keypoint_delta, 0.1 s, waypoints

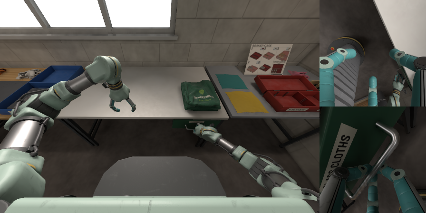R 305 794 439, 0 81 59, 1 59 -81, 0, tips 0 -10 144, 6 4 146, -4 3 146. L -183 437 383, 3 100 9, 0 -9 100, 73, tips 0 45 147, 39 -22 147, -39 -22 147. Base. Head 0 49. Camera 1507, 0 75 66, 100 0 0

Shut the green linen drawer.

R500498506499492511499508489t500513493i478487482m524486481 L499500500500500504500501495t500501500i500500500m500500500 B500499500 E503499
